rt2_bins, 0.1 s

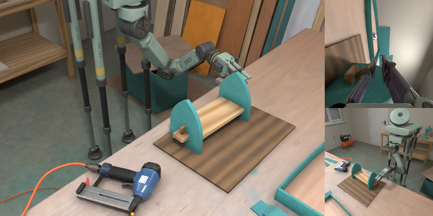R 750 170 143, 99 -7 -11, 11 -4 99, 16. Base. Camera 1493 -825 884, -64 49 -59, 62 79 0

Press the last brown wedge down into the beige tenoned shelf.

0 128 125 128 128 128 128 222 128 128 128
